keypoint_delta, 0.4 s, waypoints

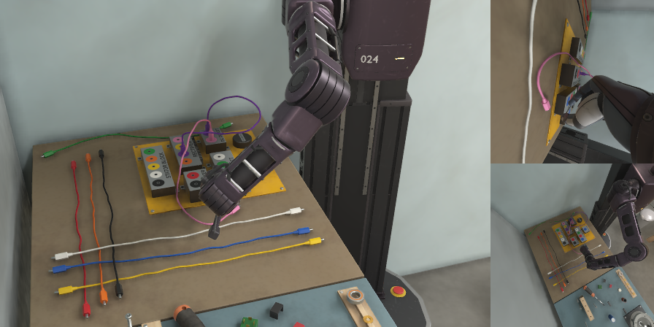R -39 777 1074, 51 62 60, -74 -3 67, 9, tips 12 24 105, 13 54 105, 5 36 62, -8 34 55, -18 33 50. Base. Camera 829, -1 55 84, 100 1 0

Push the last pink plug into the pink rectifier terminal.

R506535496490499510495499502t500500500i500501500m500500500r500500500l500500500 B500500500
